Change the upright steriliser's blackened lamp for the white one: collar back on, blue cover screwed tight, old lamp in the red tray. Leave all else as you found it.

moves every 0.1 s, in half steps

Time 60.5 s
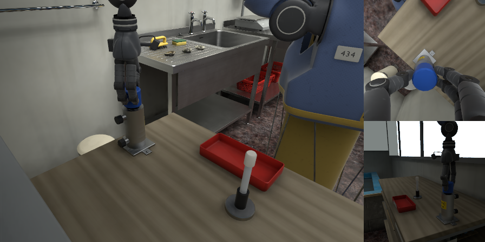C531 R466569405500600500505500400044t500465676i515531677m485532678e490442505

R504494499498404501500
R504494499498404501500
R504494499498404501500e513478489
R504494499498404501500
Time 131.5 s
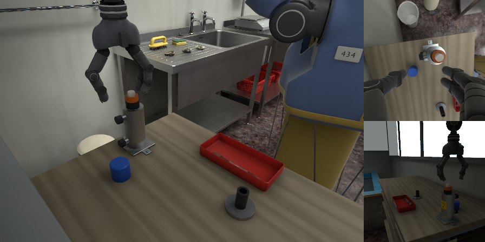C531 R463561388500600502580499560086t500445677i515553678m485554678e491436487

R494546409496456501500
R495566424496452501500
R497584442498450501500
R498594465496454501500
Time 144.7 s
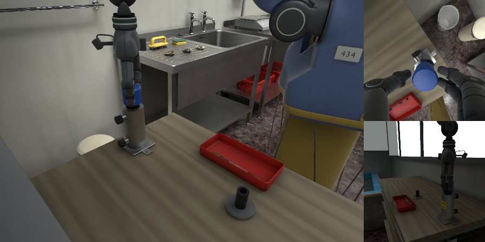C531 R466568404500600500479500598060t500457676i515540677m485540678e505421491

R504498501499400503500
R503496501500400500500
R503496501500408500500
R503496501498428501500e486516513
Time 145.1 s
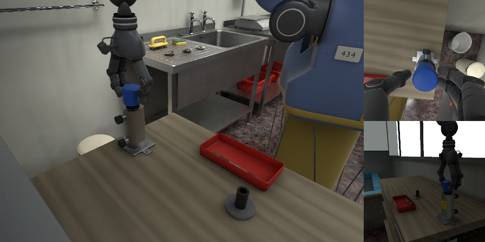C531 R466568404500600500421500561060t500457676i515541677m485540678e509417487

R503496501498450501500e467536533
R501498504500476500500
hold
R506496498500500500500
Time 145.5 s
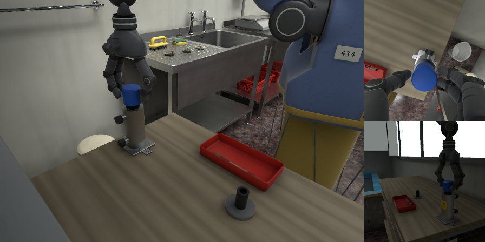C531 R466569405500600500412500547060t500457676i515541677m485540678e506420491

hold
R501496502t500506500i500494500m500494500e489512506
R499494504500502500500t500512500i500489500m500489500e486520513
R499492504t500512500i500489500m500489500e484520516
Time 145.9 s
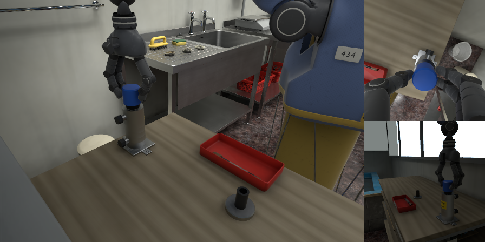C531 R466568405500600499412500548046t500464677i515533678m485533678e505422493

R501492504500504500500t500504499i500497500m500497500e488512508
R503494501500506500500t500512496i500494498m500494498e492508501
R503496501501506502500t500521493i500488496m500488496
R503496501501516502500t500523492i500486496m500485496
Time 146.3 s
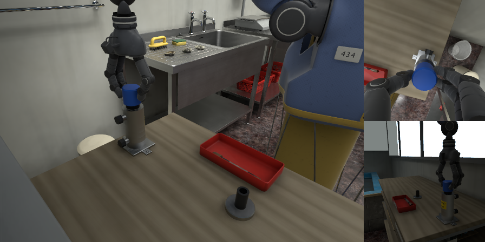C531 R466568405500600499414500551043t500465676i515532677m485531677e504423494

R503494501500536500500t500525492i500484496m500484496
R501494502500558500500
R501494504500580500500t500524493
R503494503500594500500
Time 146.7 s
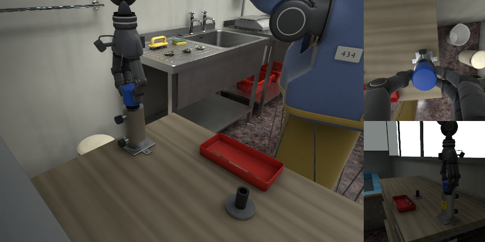C531 R466568405499600499449500586043t500466676i515531677m485531677e502426497

R503494501500600500500
R503494501502600499500
R503494501502600499500
R503494503500600500500
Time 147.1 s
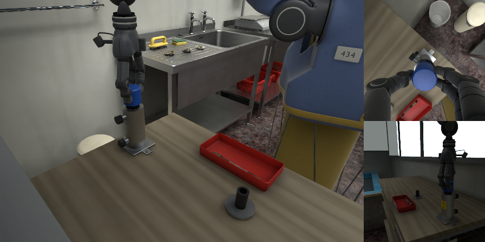C531 R466568405499600500511500599042t500466676i515531677m485531678e497432500

R503494503500598500500e481526513
R503494503502598499500
R503494503502600499500
R503494503500600500500
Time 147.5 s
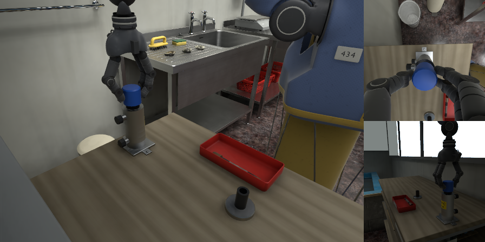C531 R466568405499600500581500558043t500466676i515531678m485531678e494437503

R505494502500600500500
R505494502502600499500
R504494501502598499500e484524503
R504494501502598499500
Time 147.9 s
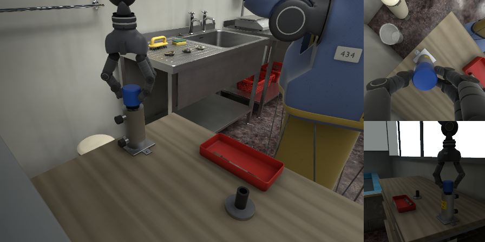C531 R466568405500600501599501488042t500466676i515531678m485531678e490443505

R505494502499600498500
R504494501499600498500
R504494501502598499500
R504494501502598499500e484522503
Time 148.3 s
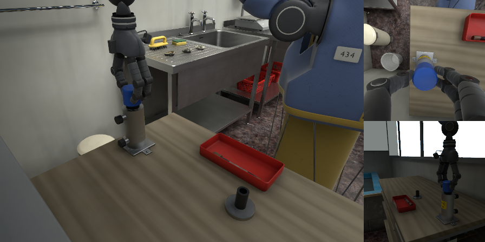C531 R466568405500600501565501424042t500466676i515532678m485531678e487449507

R504494501499600498500
R504494501499598498500
R504494501500596500500
R504494499500594500500
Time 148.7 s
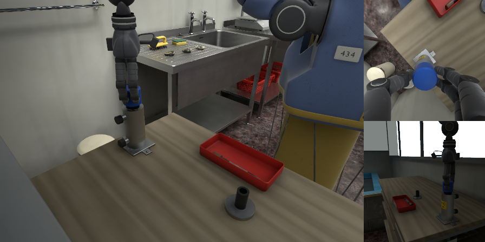C531 R466569405501600500498500400042t500466676i515532678m485532678e484454509

R504494499500594500500
R504494499500592500500e491518505
R504494499500578500500e507486496
R504494499500558500500e523456488
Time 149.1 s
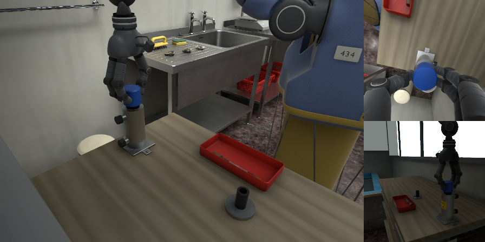C531 R466569405500600500440500420042t500466676i515532678m485532678e484456510

R504494499500532500500e520462491
hold
hold
hold
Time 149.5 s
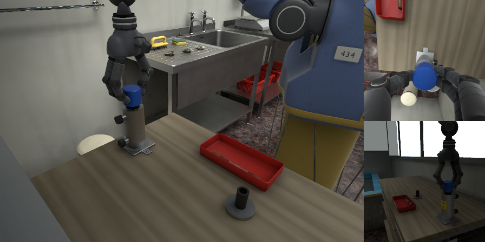C531 R466569405500600500433500426042t500466676i515532678m485532678e486450508

Rt500519494i500486496m500486496
R502494499500496500500t500507498i500495499m500495499
R502494499500494500500t500499500i500501500m500501500
R504494499500488500500t500498500i500502500m500502500
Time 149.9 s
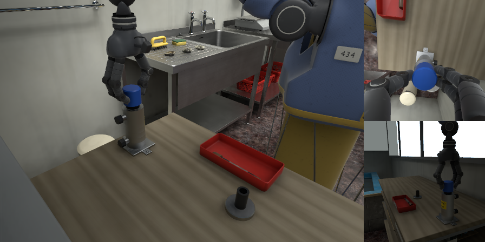C531 R466569405500600500435500424046t500464677i515533678m485532678e486450508

R504494501500468500500t500498500i500503500m500504500
R503496501500444500500t500497500i500504500m500504500
R503498501498424501500t500494500i500507500m500508500
R503498501498410501500m500506500e510482492
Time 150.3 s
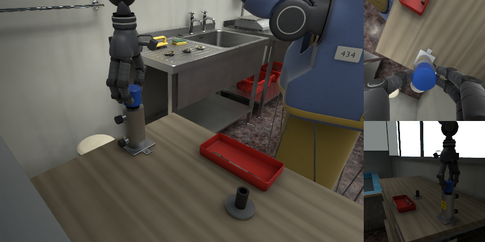C531 R466569405501600500475500403057t500459677i515538678m485539678e488448507

R503496501500406500500t500497500
R503494501500404500500i500502500m500501500
R503496501498404501500
R503498501498404501500e511478490
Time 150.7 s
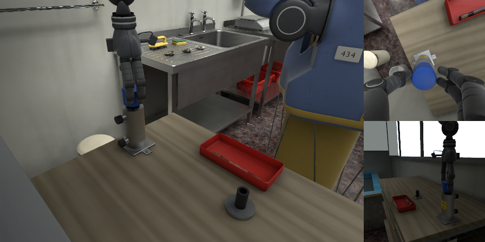C531 R466568405501600500546500411061t500457677i515541678m485541678e491442505

R503498503500404500500
R503496501501406502500
R502496499498406501500
R503496501498404501500e515480488
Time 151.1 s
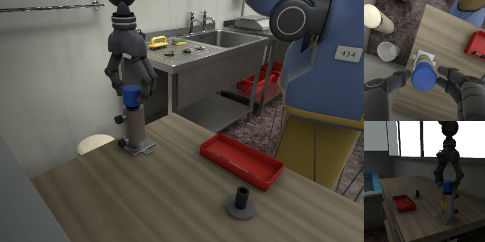C531 R466568405501600501593500463061t500457677i515541678m485541678e494436502

R503496501498404501500
R503496501498406501500
R503496501498406501500
R503498501498404501500e515476482
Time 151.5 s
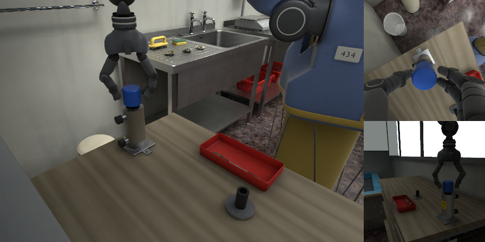C531 R466568405500600500594500533061t500457677i515541678m485541678e498431499

R503498503501404502500
R504496501501404502500
R504496501498404501500
R503496503498402501500
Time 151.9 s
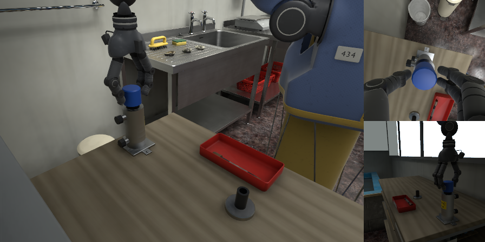C531 R466568405499600500549500587061t500457677i515541678m485541678e502425495

R501496504498400501500
R503496501498400501500e517478477
R504498501500400500500
R503496501500400500500
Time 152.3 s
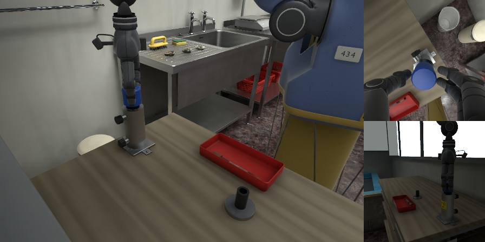C531 R466568405500600500475499597061t500457677i515541678m485541678e507420490

R502496499498400501500
R503496501498408501500e506494492
R503498503498426501500e484518514
R503496501498450501500e469534527
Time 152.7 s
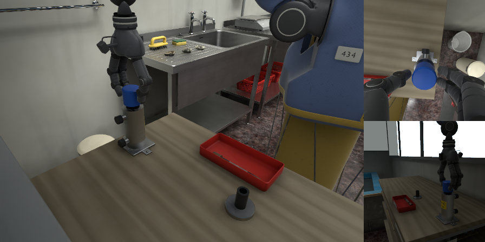C531 R466568405500600499424500565061t500457677i515541678m485541678e508418489

R501498502500476500500
hold
hold
hold
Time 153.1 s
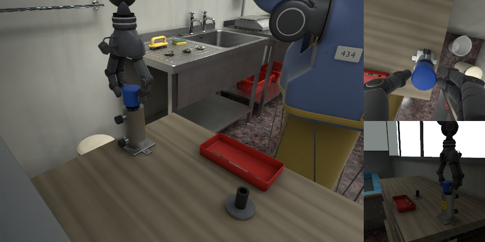C531 R466568405500600500420500560061t500457677i515541678m485541678e506420491

R503496501500502500500t500507500i500494500m500493500e485518512
R503496501t500512500i500488500m500488500e479526518
R503498501500504500500t500508500i500493500m500493500
R503496501500506500500t500505498i500497499m500497499
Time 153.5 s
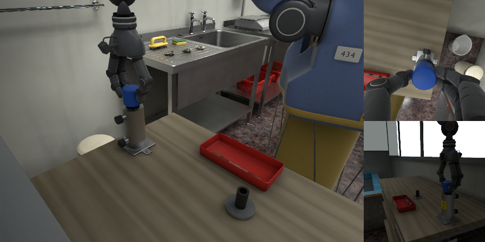C531 R466568405500600500421500562046t500464677i515533678m485532678e504423494

R503496501500506500500t500513496i500494498m500493498
R503498501500510500500t500522493i500486496m500486496
R501496502501530502500t500522493i500485496m500486496
R501496502501552502500t500524493i500483496m500483496
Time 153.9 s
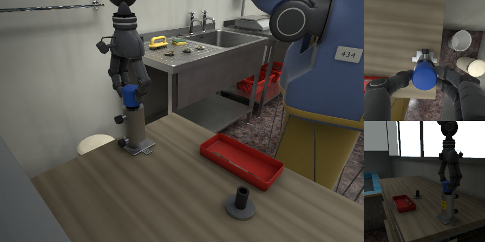C531 R466568405500600500432500573043t500466676i515531677m485531677e503424494

R501496502500574500500m500484496
R501496502500592500500
R501496502500600500500
R503496501502600499500
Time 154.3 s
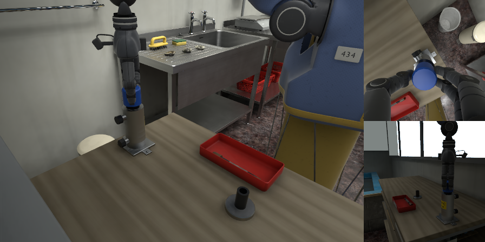C531 R466569405500600499492501600042t500466676i515531677m485531677e499429498

R503496501502600499500
R503496503502600499500e480524509
R503496503500600500500
R503496503500600500500
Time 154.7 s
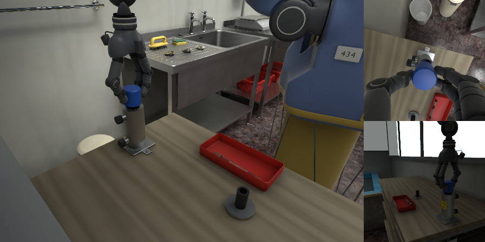C531 R466569405500600500562501578042t500466676i515531677m485531677e495434501

R503496503502600499500
R503496503502598499500
R503496503502598499500
R503496503502600499500e483524506
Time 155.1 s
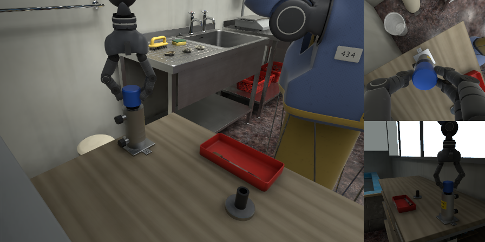C531 R466569405500600500599500516042t500466676i515531678m485531678e492441504

R503496503502600499500
R505496502502598499500
R505496502501598497500
R505496502499600498500
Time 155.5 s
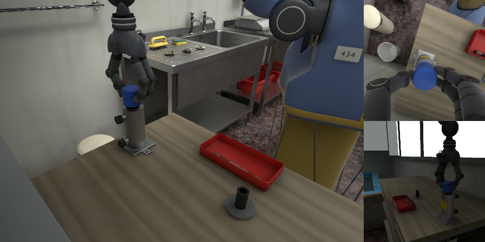C531 R466569405500600501588500453042t500466676i515532678m485531678e489446506

R505496502500600500500
R505496502502598499500e487524505
R506496500501598497500
R506496500499598498500
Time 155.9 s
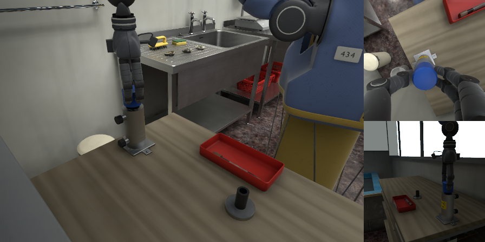C531 R466569405501600500524500403042t500466676i515532678m485531678e486451508

R504496501500596500500
R504496501500596500500
R504496501500596500500
R504496501499594498500e489524506
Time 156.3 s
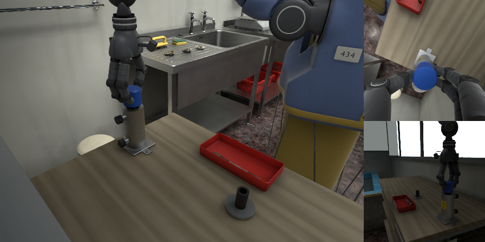C531 R466569405500600500454500411042t500467676i515532678m485531678e483457510

R504496499499582498500e502496499
R504496499500564500500e518462490
R504496501500538500500e519460487
R504496501500516500500
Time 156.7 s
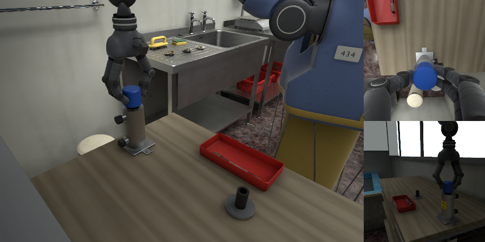C531 R466569405500600500423500436042t500467676i515532678m485531678e486451508

hold
hold
R502496499500498500500t500516496i500487497m500488497
R502496499500496500500t500505499i500496499m500496499
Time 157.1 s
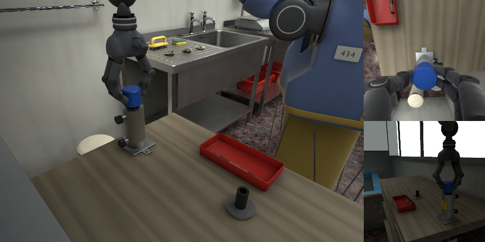C531 R466569405500600500423500436043t500466677i515532678m485531678e486451508

R504496501500494500500t500499500i500501500m500501500
R504496501500488500500t500498500i500502500m500502500
R503496501500468500500t500497500i500503500m500503500
R503496501500446500500t500496500i500504500m500505500
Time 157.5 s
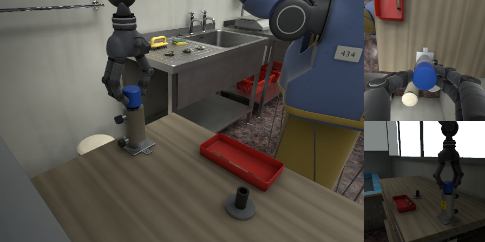C531 R466569405501600500431500427048t500463677i515534678m485534678e486450508

R504496501498424501500t500493500i500506500m500508500
R504496499498412501500t500495500i500505500m500506500e510482492
R503496501500406500500
R503496501500404500500m500501500
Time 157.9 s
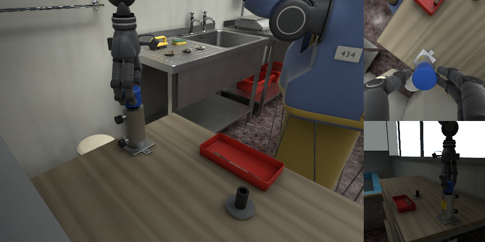C531 R466569405501600501496501400060t500457677i515540678m485541678e489445506

R503498501498404501500e511480490
R503498501498404501500
R503496501498406501500
R503496501498406501500
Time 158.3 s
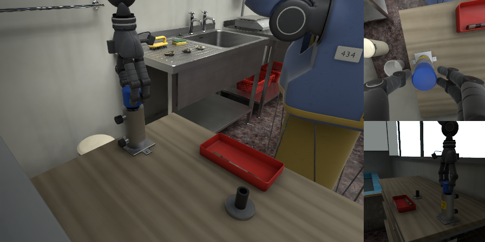C531 R466569405501600500563500422061t500457677i515540678m485541678e492440503

R503496501499404503500e513476483
R503498501501404502500
R502496499500404500500
R503496501498404501500e514480487
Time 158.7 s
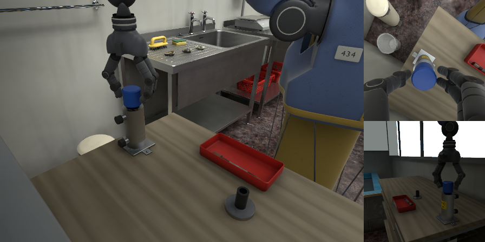C531 R466569405501600501599500483061t500457677i515540678m485541678e495434500

R503496501498404501500
R503496501498406501500
R503498501498404501500
R503498501498402501500e517478481
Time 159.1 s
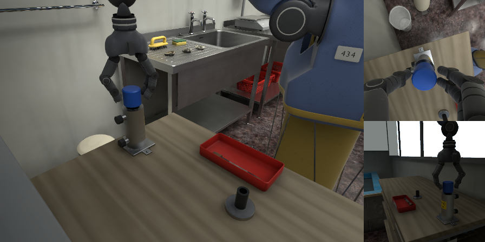C531 R466569405500600500585500553061t500457677i515540678m485541678e499429497

R503496501498400501500
R504494501499400503500
R505496502499400503500
R503498501500400500500
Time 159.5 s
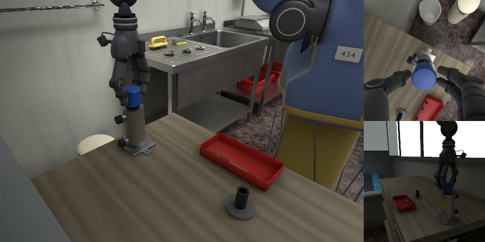C531 R466569405499600500525500597061t500457677i515540678m485541678e504423493

R503498501500400500500e514480474
R501498502498402501500
R503496501498402501500
R503496501498408501500e504494488
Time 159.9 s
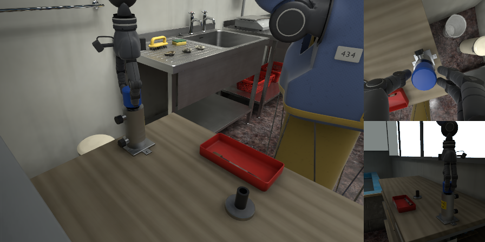C531 R466569405499600500454500589061t500457677i515540678m485541678e508418488

R503496501500428500500e482518515
R503496501500454500500e469534527
R503498501500478500500
hold
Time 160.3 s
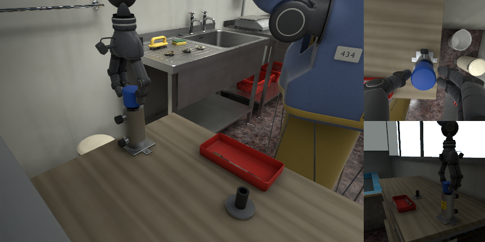C531 R465569405500600500429500571061t500457677i515540678m485541678e506421491

hold
R504496501
Rt500508500i500493500m500493500e488512508
R503496501498502501500t500512500i500488500m500488500e482520515
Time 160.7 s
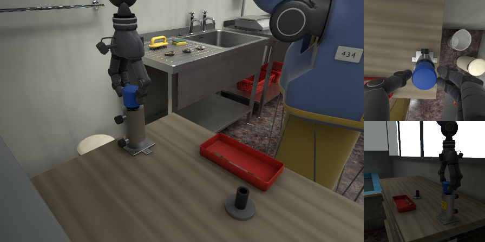C531 R466569405500600500430500571053t500461677i515537678m485538678e505421492

R503496501498504501500t500511500m500489500e480524515
R503498501500504500500t500504499i500498500m500498500e477526514
R503498501500506500500t500512496i500494498m500495498e477528514
R503498501500508500500t500521493i500487496m500488496e477528514
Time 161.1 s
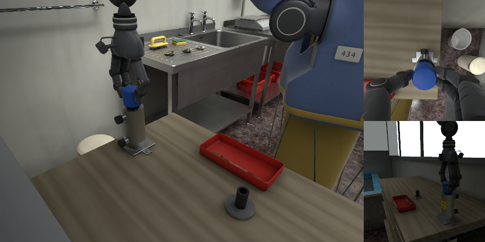C531 R466569405500600499433500574044t500465677i515532678m485532678e502426496

R503496501500518500500t500523492i500485495m500486495e470540523
R503496501500540500500t500525492i500482495m500483496e468544524
R501496502502562499500
R503496501502582499500m500484496
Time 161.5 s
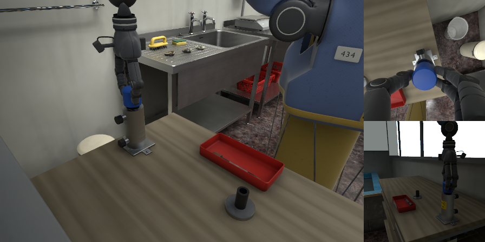C531 R466569405500600500462500593042t500466676i515531677m485531677e497432500

R503496501500596500500
R503496503500600500500
R503496503502598499500
R503496503502598499500
